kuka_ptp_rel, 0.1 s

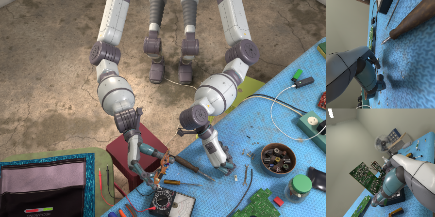R joints 101 13 -37 59 42 -19 74, 1160 3 141, 47 86 -19, 88 -45 15, 72, tips 20 -7 154, 22 120 155, 7 51 138. L joints 111 17 -56 59 4 -96 22, 1036 272 14, -16 67 -73, -97 -24 0, 12, tips 24 -35 133, 26 -81 135, 9 -54 93. Torso joints 167. Camera 1746 44 1397, -56 -3 -83, -6 100 0

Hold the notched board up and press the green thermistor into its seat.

R: GRIP(56.4)
L: PTP_REL {A1 -0.09, A2 0.01, A3 0.00, A4 -0.01, A5 -0.04, A6 0.07, A7 0.06}
L: GRIP(12.2)
